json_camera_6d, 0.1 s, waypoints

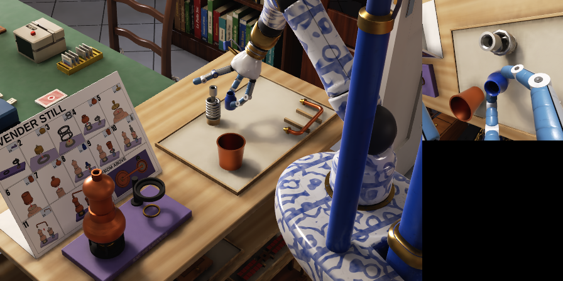R 50 -122 1895, -44 76 48, 86 22 45, 92, tips 0 -115 125, 22 10 147, -21 11 147. Base. Camera 1221, 0 -78 -63
{"arm": {"position": [0.050, -0.122, 1.895], "rotation": [-0.238, -0.614, 0.753, 0.864, 0.220, 0.453], "gripper": 0.092, "thumb": [0.000, -0.115, 0.125], "index": [0.022, 0.010, 0.147], "middle": [-0.021, 0.011, 0.147]}, "base": [0.000, 0.000, 0.000]}

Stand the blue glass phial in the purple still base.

{"arm": {"position": [0.000, -0.088, 1.820], "rotation": [-0.307, -0.600, 0.739, 0.847, 0.181, 0.500], "gripper": 0.078, "thumb": [0.000, -0.117, 0.122], "index": [0.006, 0.008, 0.141], "middle": [-0.005, 0.009, 0.141]}, "base": [0.000, 0.000, 0.000]}
